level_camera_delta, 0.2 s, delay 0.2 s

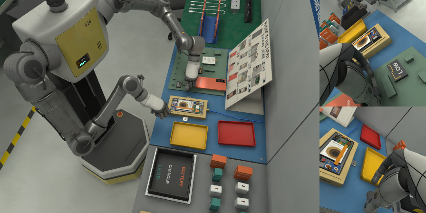R -52 985 629, 10 99 -4, 91 -11 -40, 9, tips 17 33 122, 18 69 123, 7 47 80, -11 43 71. L 99 1045 851, -1 100 -3, 18 4 98, 15, tips 16 -29 122, 18 -72 124, 7 -49 68, -11 -46 61. Base. Camera 1860, -5 82 57, 100 6 0

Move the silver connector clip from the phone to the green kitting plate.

R500500500500500500501t500500500i500500500m500500500r500500500 L500500500500500500499t500501500i500499500m500500500r500500500 B500500500
